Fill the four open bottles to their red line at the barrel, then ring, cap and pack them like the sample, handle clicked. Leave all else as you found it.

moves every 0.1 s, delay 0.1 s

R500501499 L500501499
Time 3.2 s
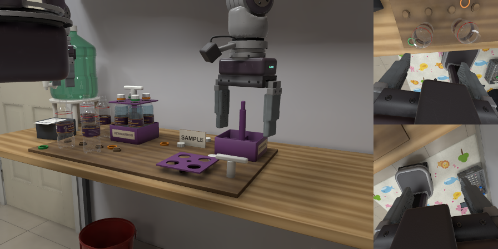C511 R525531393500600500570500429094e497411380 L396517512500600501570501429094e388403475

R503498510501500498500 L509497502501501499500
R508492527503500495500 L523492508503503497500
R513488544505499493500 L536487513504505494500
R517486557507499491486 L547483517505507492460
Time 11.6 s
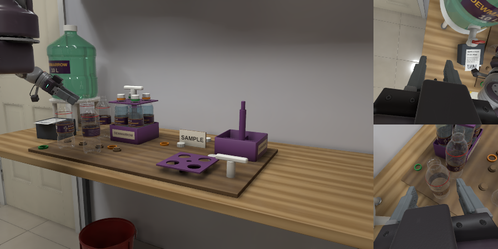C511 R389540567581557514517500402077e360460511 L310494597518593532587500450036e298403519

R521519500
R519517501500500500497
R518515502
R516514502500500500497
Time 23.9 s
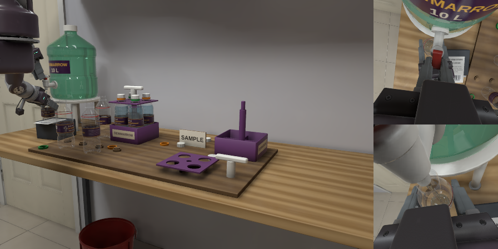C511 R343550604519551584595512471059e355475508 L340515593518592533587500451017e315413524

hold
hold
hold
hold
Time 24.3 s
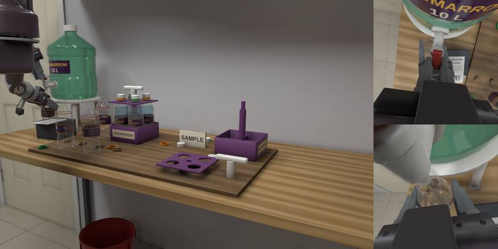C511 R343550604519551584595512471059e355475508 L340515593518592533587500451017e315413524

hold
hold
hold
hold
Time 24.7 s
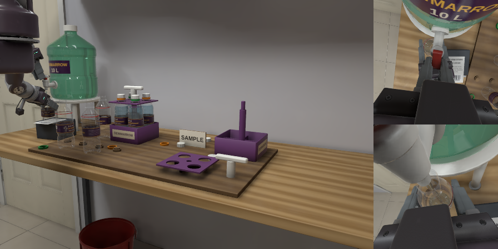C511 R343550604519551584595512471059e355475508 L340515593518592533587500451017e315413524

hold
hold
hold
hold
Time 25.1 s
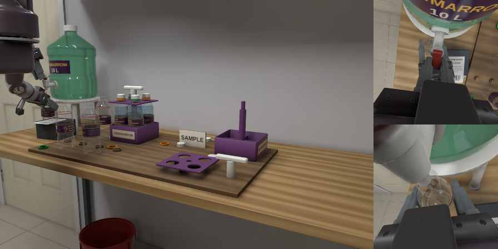C511 R343550604519551584595512471059e355475508 L340515593518592533587500451017e315413524

hold
hold
hold
hold
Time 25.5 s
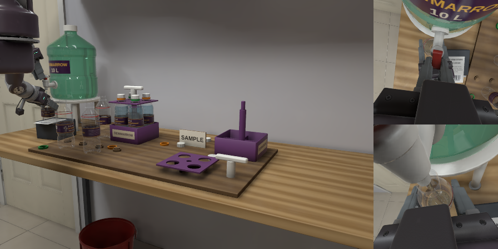C511 R343550604519551584595512471059e355475508 L340515593518592533587500451017e315413524

hold
hold
hold
hold
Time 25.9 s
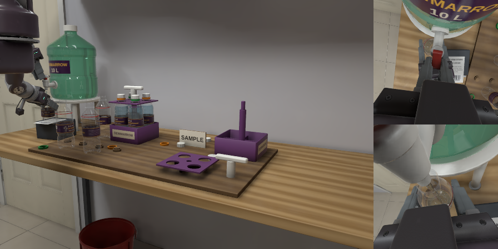C511 R343550604519551584595512471059e355475508 L340515593518592533587500451017e315413524

hold
hold
hold
hold
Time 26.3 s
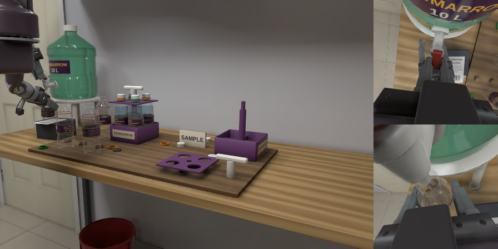C511 R343550604519551584595512471059e355475508 L340515593518592533587500451017e315413524

hold
hold
hold
hold
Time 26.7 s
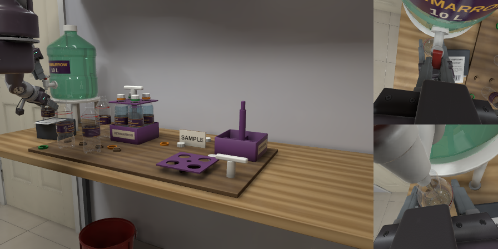C511 R343550604519551584595512471059e355475508 L340515593518592533587500451017e315413524

hold
hold
hold
hold
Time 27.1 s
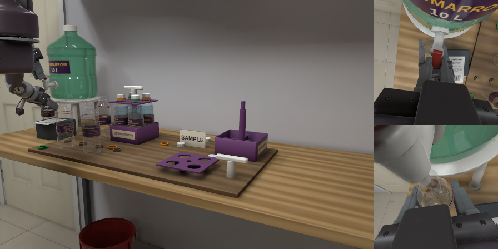C511 R343550604519551584595512471059e355475508 L340515593518592533587500451017e315413524

hold
hold
hold
hold
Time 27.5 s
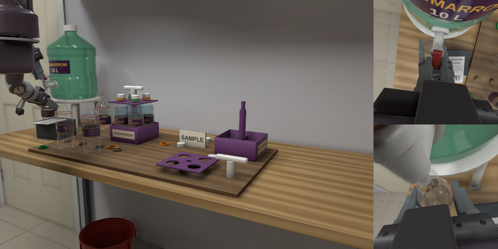C511 R343550604519551584595512471059e355475508 L340515593518592533587500451017e315413524

hold
hold
hold
hold
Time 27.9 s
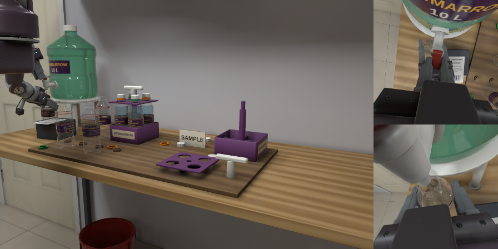C511 R343550604519551584595512471059e355475508 L340515593518592533587500451017e315413524

hold
hold
hold
hold
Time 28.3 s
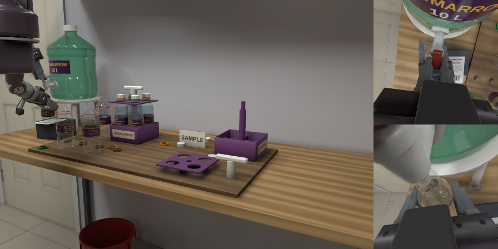C511 R343550604519551584595512471059e355475508 L340515593518592533587500451017e315413524

hold
hold
hold
hold
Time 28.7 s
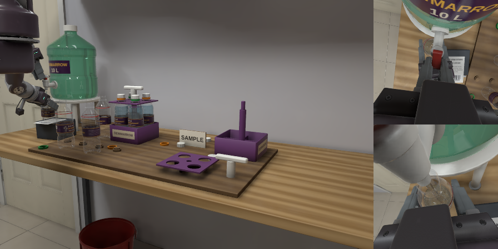C511 R343550604519551584595512471059e355475508 L340515593518592533587500451017e315413524

hold
hold
hold
L499499501
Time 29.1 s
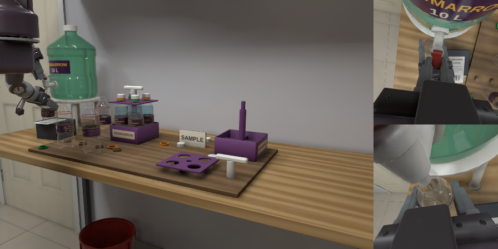C511 R343550604519551584595512471059e355475508 L340515593518592533587500451017e315413524

L500494503
L502490505
L502489506501500499508
L502491505502500499507
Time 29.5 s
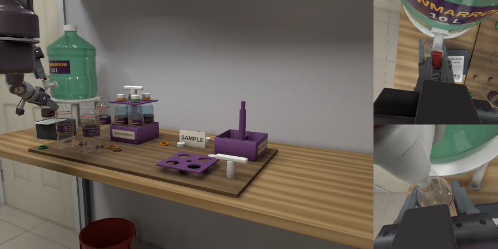C511 R343550604519551584595512471059e355475508 L341513594518593532587500451017e315412524

hold
hold
L498498498
hold
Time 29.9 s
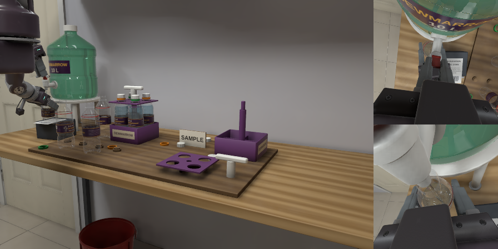C511 R343550604519551584595512471059e355475508 L341512595518593532587500451017e315412524

hold
hold
hold
hold
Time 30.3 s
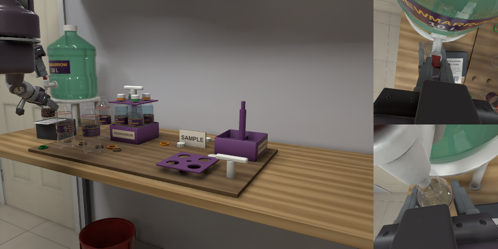C511 R343550604519551584595512471059e355475508 L341512595518593532587500451017e315412524

hold
hold
hold
hold
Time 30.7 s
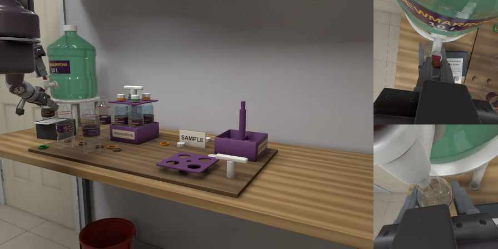C511 R343550604519551584595512471059e355475508 L341512595518593532587500451017e315412524

hold
hold
hold
hold
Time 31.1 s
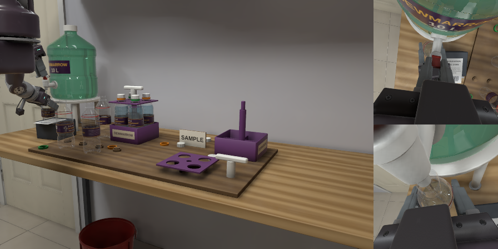C511 R343550604519551584595512471059e355475508 L341512595518593532587500451017e315412524

hold
hold
hold
hold
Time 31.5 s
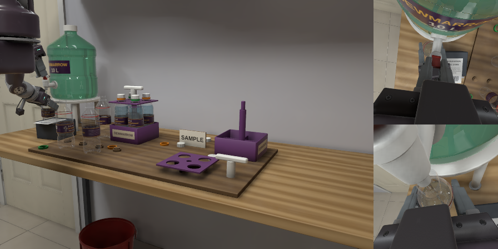C511 R343550604519551584595512471059e355475508 L341512595518593532587500451017e315412524

hold
hold
hold
hold
